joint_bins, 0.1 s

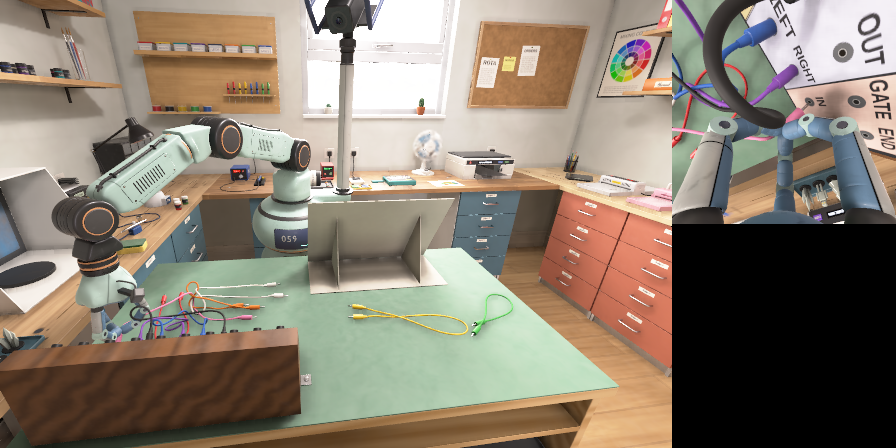R joints 31 65 45 4 64 27, 593 -357 892, 4 0 -100, 50 -87 2, 1, tips 0 -9 133, 6 3 130, -8 6 134. Torso joints 307. Base. Camera 1138 15 1339, -92 13 -38, 13 99 1

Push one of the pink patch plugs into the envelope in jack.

128 129 127 128 129 128 0 128 128 128 128 128 128 129 128 127 128 128 128 128
